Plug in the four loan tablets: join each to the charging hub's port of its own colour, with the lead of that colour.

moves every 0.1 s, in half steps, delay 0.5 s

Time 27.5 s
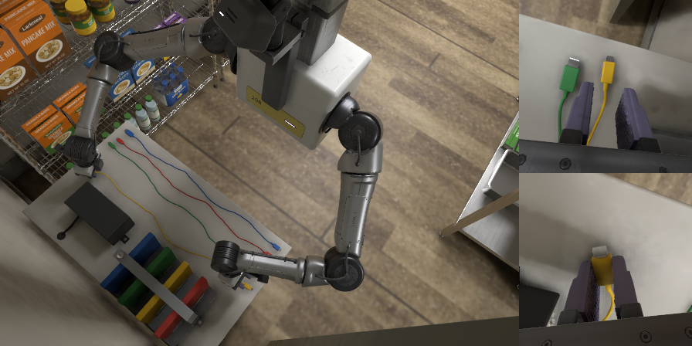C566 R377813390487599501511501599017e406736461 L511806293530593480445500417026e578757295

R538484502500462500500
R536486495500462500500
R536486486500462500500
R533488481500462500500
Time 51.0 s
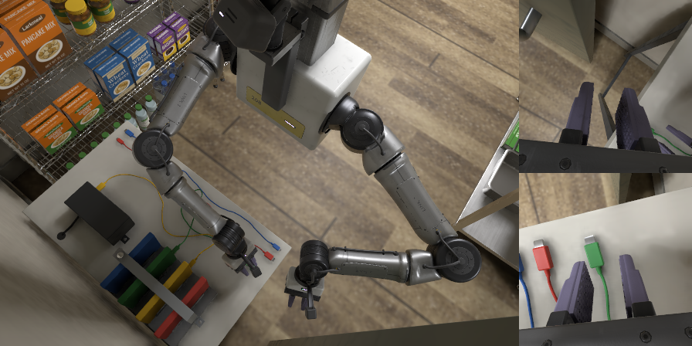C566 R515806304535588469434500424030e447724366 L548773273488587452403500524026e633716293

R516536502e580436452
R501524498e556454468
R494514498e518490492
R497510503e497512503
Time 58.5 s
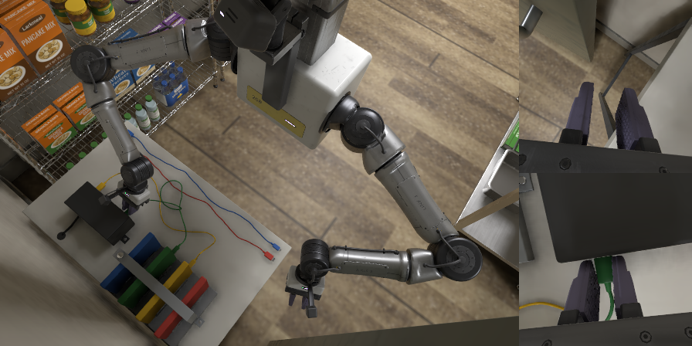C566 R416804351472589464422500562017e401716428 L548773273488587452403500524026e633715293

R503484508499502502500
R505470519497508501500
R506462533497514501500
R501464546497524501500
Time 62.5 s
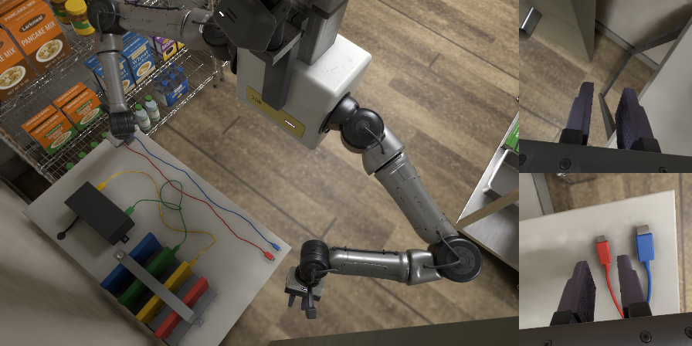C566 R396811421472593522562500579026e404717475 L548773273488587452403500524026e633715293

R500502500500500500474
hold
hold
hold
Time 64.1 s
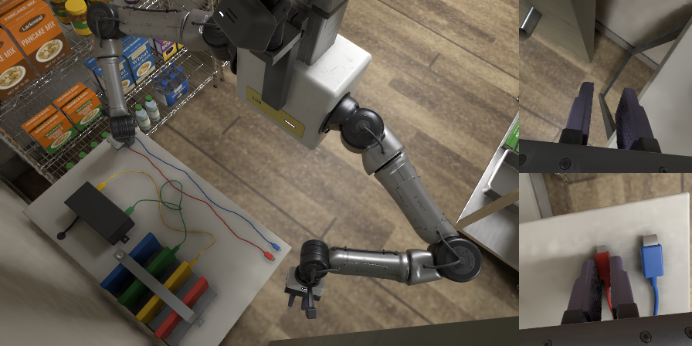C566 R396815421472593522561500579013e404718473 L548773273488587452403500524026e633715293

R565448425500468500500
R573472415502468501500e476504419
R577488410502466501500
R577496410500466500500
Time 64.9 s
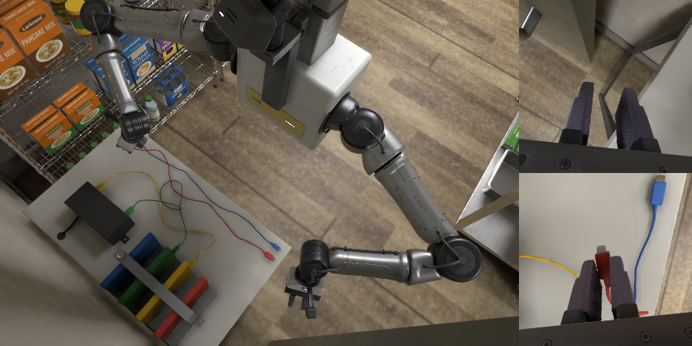C566 R414791400465593512533500595013e401714463 L548773273488587452403500524026e633715293

R577500410500466500500
R577500410500468500500
R577500410498466499500
R577500410498466499500
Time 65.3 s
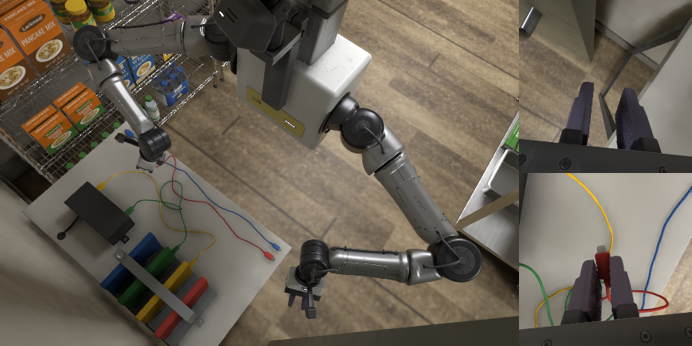C566 R430791381464593504510500600013e400718440 L548773273488587452403500524026e633715293

R576500412500466500500
R579500411500468500500
R579500411498468499500e552498407
R579500411498466499500e557496411
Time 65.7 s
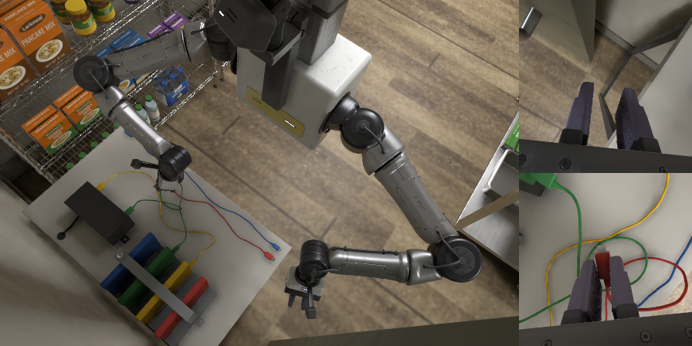C566 R446791362464593495485500599013e405722417 L548773273488587452403500524026e633715293

R577498410500466500500
R577498410500466500500
R577498410500466500500
R577500410500468500500
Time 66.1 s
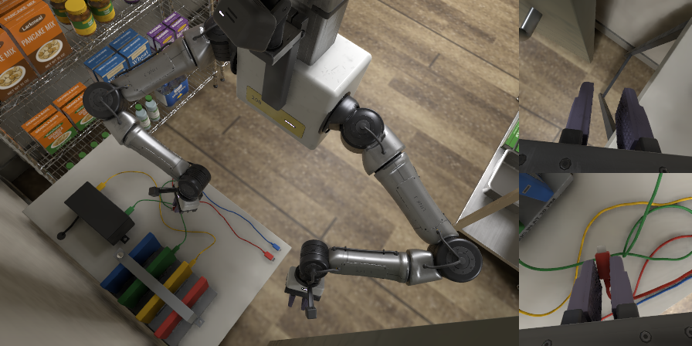C566 R462791344466593486462500593013e415723396 L548773273488587452403500524026e633715293

R571506408498468499500
R561512406498468499500
R536522415500474500500
R511530429500482500500
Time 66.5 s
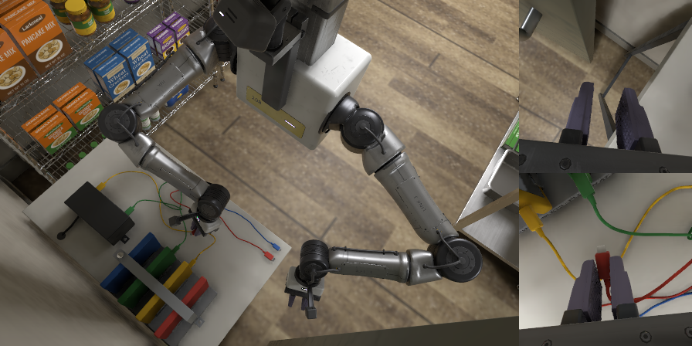C566 R478791325470593479441499581013e428723380 L548773273488587452403500524026e633715293

R493530454498490499500
R486522475
R488512491
hold
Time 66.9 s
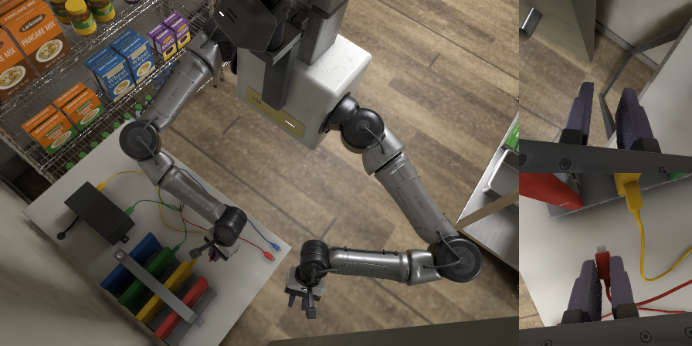C566 R491793306476593473425499566013e443724368 L548773273488587452403500524026e633715293

hold
hold
R494500498
R491500494
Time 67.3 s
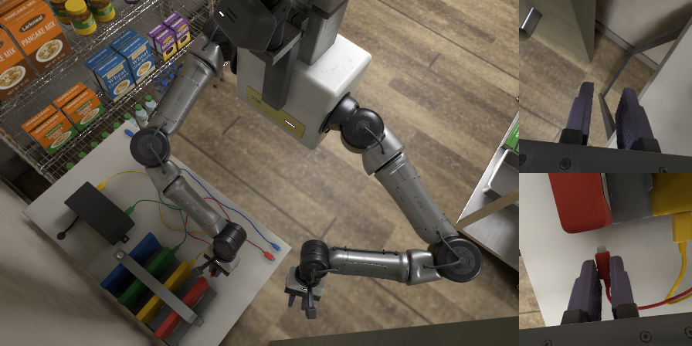C566 R489798299477593471422500563013e446726367 L548773273488587452403500524026e633715293

R490500492
R492500493
R492500493
R493500491
R495500491
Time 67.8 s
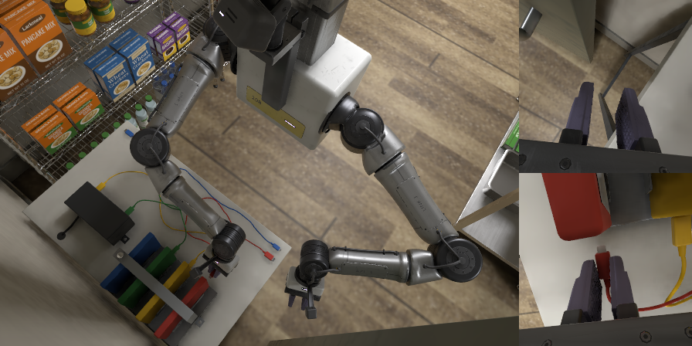C566 R488798299477593471422500563013e446726367 L548773273488587452403500524026e633715293

R495500491
R493500491
R490500487
R486500486
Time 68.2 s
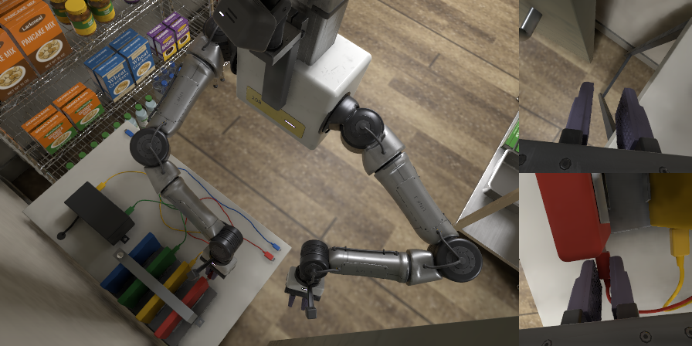C566 R487798297477593471422500563013e446726367 L548773273488587452403500524026e633715293

R485500483
R482500480
R481500477
R480498479
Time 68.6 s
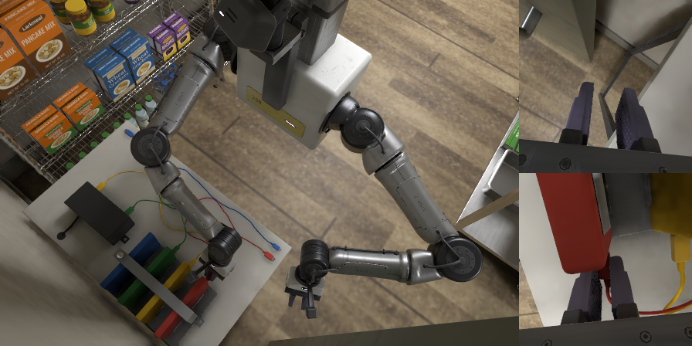C566 R486798297478593472422500563013e446726367 L548773273488587452403500524026e633715293

R482496480497500503500
hold
hold
hold
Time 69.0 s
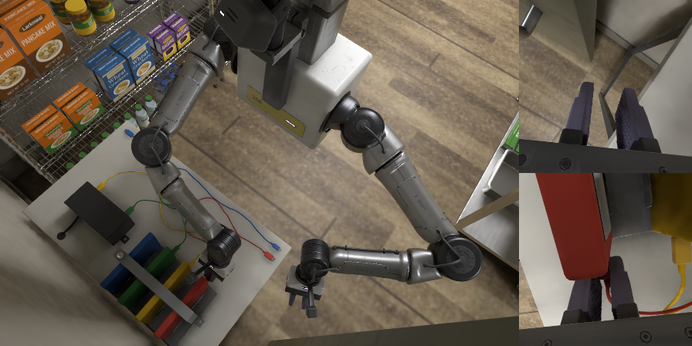C566 R486798296478594473422500563013e447726367 L548773274488587452403500524026e633715293

R492496493495500502513
R499496502
R501496503
hold
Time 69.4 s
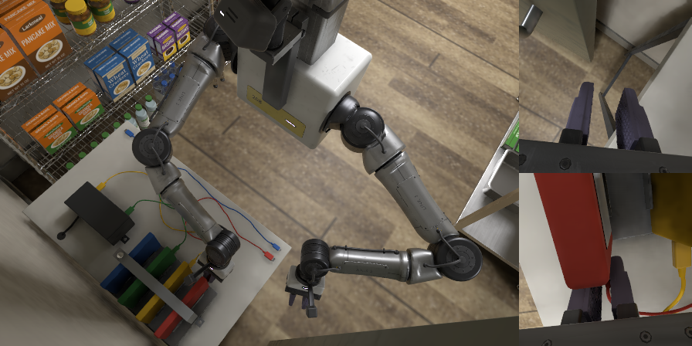C566 R486798296478594474422500563013e447726367 L548773274488587452403500524026e633715293

hold
hold
R501494503
R504488506
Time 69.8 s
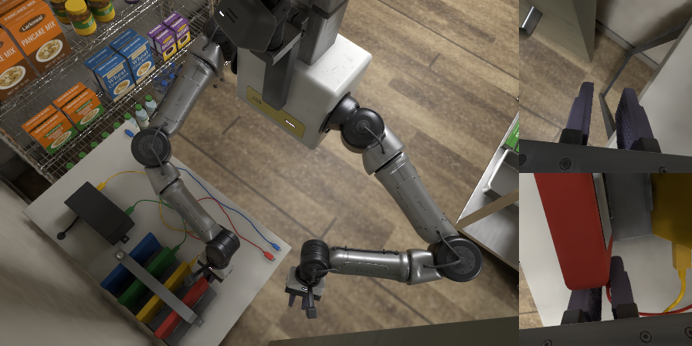C566 R485798295478593472422500563018e446726367 L548773273488587452403500524026e633715293

R511476511499494502500
R517468516497486503500
R524468520494474504500
R529474525491468505504
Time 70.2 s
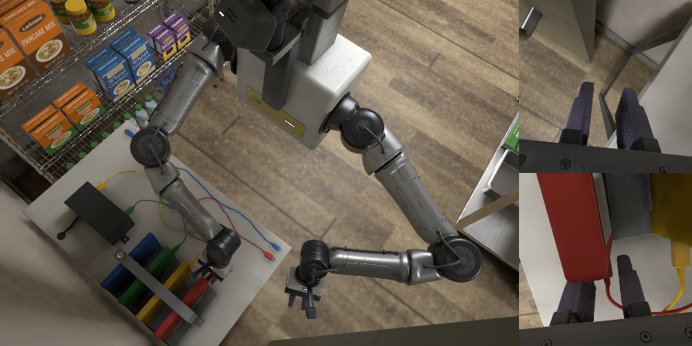C566 R486798296478593472422500563026e446726367 L548773273488587452403500524026e633715293

R534482529491464505500
R536488528491462505500
R536494528492462503500
R537496530493464501500
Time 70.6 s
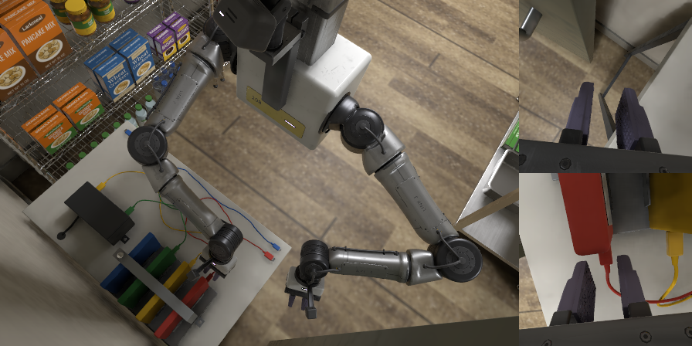C566 R488792298478592468418500557026e443721367 L548773273488587452403500524026e633715293

R539498531493464501500
R540502529493464501500
R540504529494464500500
R540504529496464500500
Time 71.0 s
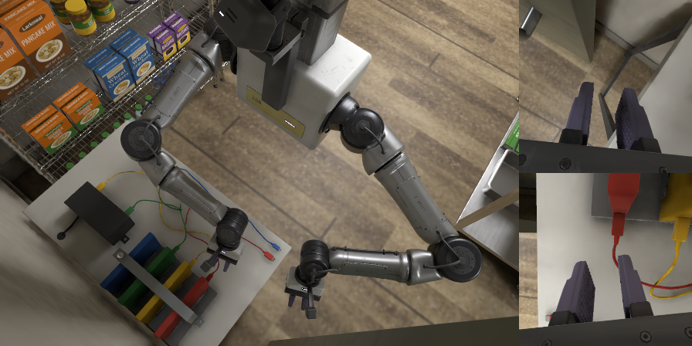C566 R495789304485589458406500534030e440718369 L548773273488587452403500524026e633715293

R540506529496462500500
R541508527496462499500
R542512525498462499500
R542516523500464500500
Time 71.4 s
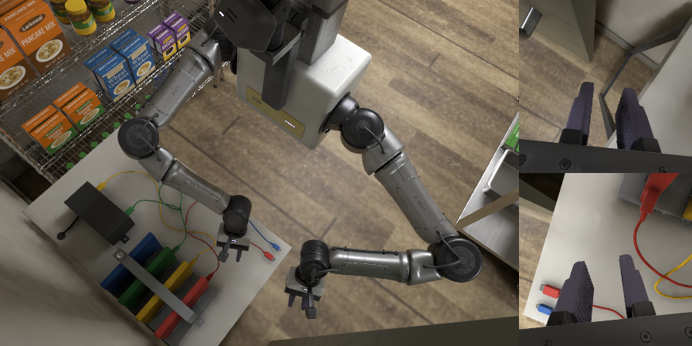C566 R504789310496587450400500508030e439718369 L548773273488587452403500524026e633715293

R543522517500464500500
R542526513502464501500
R538530507502464501500
R538532502502462501500
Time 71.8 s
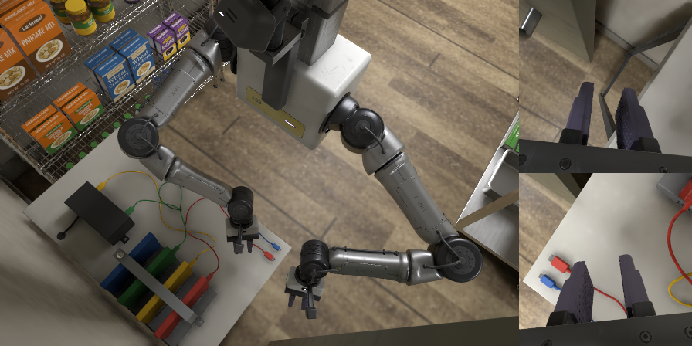C566 R512790316510585449402500481030e439717369 L548773273488587452403500524026e633715293

R533536498504462501500e533502481
R530536495503462503500e533504483
R525532493505464504500e529506486
R520526493505466504500
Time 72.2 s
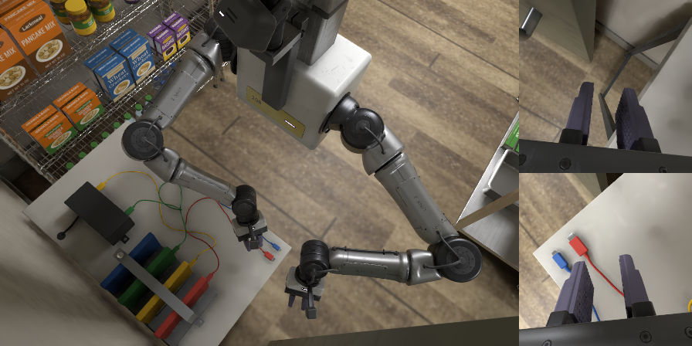C566 R521795319522586453410499456030e444718366 L548773273488587452403500524026e633715293

R513520494504472501500
R509512495502480501500e516494491
R501504496499490502500e505500498
R500500500
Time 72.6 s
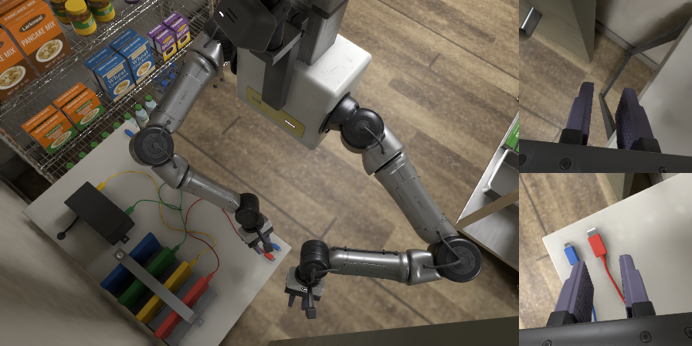C566 R528802319532587463425499433030e450718363 L548773273488587452403500524026e633715293

hold
hold
R506516496
R510532491
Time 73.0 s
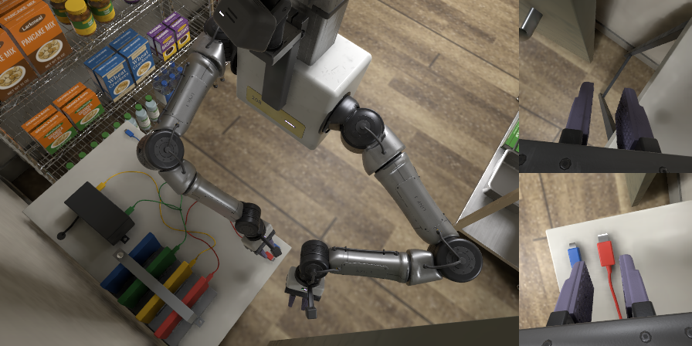C566 R530806317537588471439500421030e454717361 L548773273488587452403500524026e633715293

R512540492
R507536494500502500500
R503528499e504532506
R500518500e497526507
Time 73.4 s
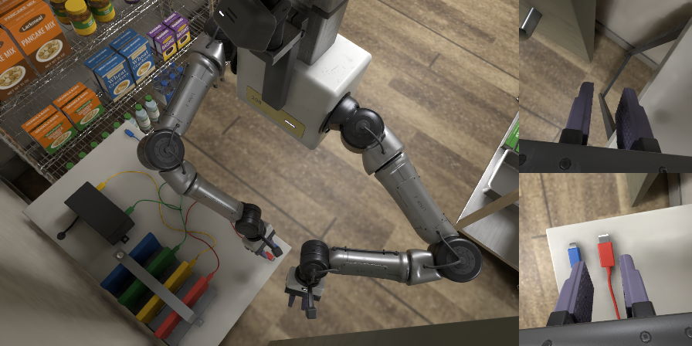C566 R530806317537588471439499421030e455718360 L548773273488587452403500524026e633715293

Re496514505
hold
hold
R500504500500500500470
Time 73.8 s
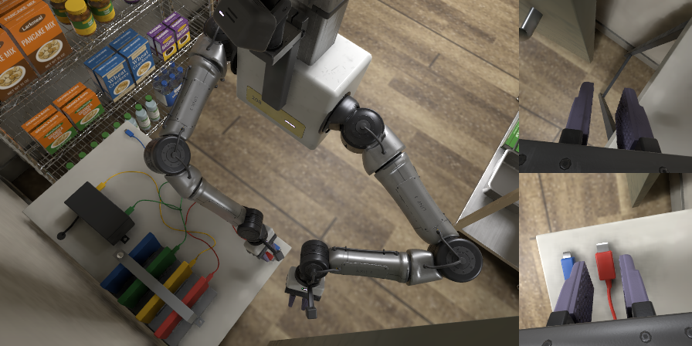C566 R532814316537588471438499421030e458724361 L548773273488587452403500524026e633715293

hold
hold
hold
hold
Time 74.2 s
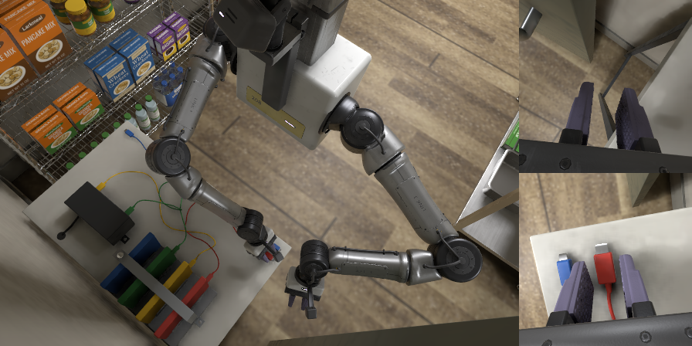C566 R532815316537588471438499421030e458726361 L548773273488587452403500524026e633715293

hold
hold
hold
hold
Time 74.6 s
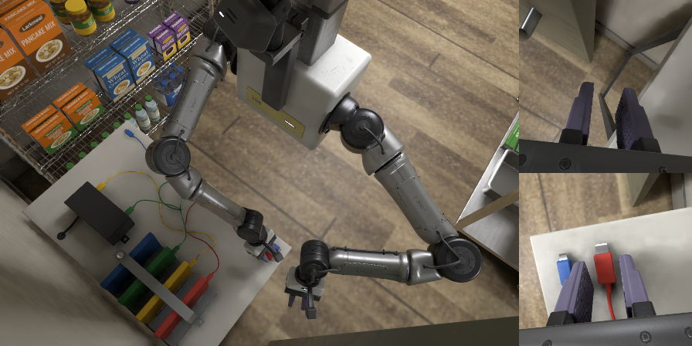C566 R532815316537588471438500421029e458726361 L548773273488587452403500524026e633715293

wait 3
R496488500
R492466503
R484432509500506500500
R472406517500516500500
R449404525500526500500
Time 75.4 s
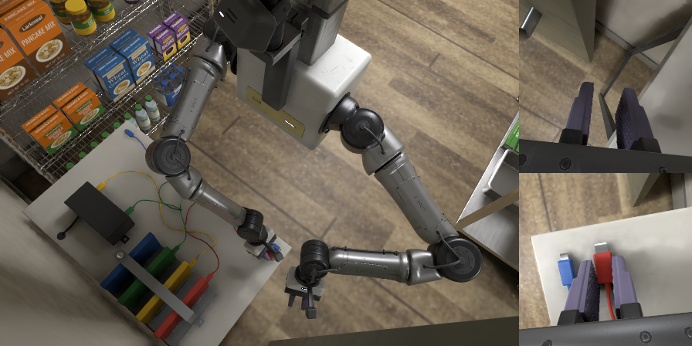C566 R532815316537588471438500421017e458726361 L548773273488587452403500524026e633715293

R428422534500534500500
R409450543501540498500
R397474547501542498500
R392492549500540500500
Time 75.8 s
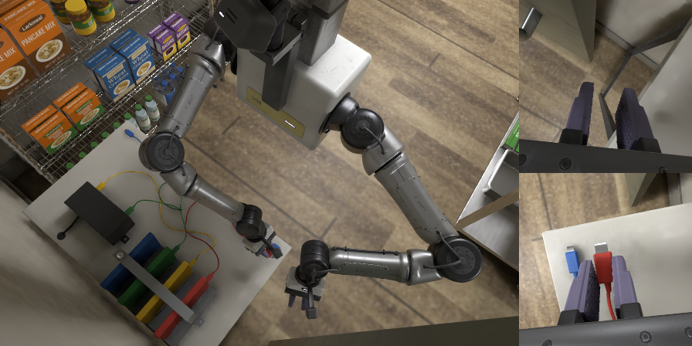C566 R529803318535588468434499425017e451718362 L548773273488587452403500524026e633715293

R390500549502540501500
R391502551502540501500
R389502550500540500500
R390502549500540500500
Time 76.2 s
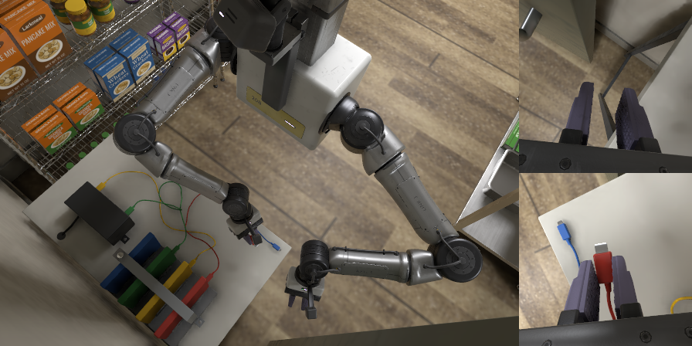C566 R511791326526588460417500445017e432713374 L548773273488587452403500524026e633715293

R390502549500540500500
R392500549500540500500
R391500551500540500500e457492597
R391500551502540501500
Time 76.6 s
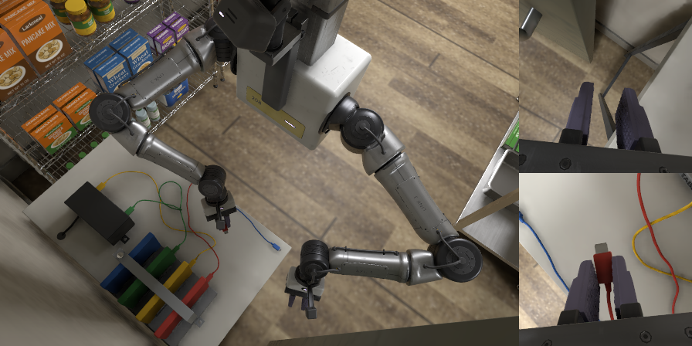C566 R489790337514588455404500471017e416716392 L548773273488587452403500524026e633715293

R390500549502538501500
R389502550500540500500
R391502551499540502500
R391502551499540502500
